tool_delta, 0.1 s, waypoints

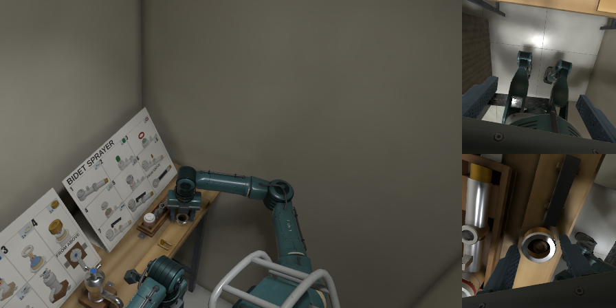R 2 1243 897, 0 100 0, 100 0 4, 56. L -21 1036 449, 0 100 0, 56 0 83, 110. Base. Camera 2116, 10 71 70, 99 -14 0

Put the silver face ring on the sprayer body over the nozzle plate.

R500500500500500500460 L500500500 B500501500
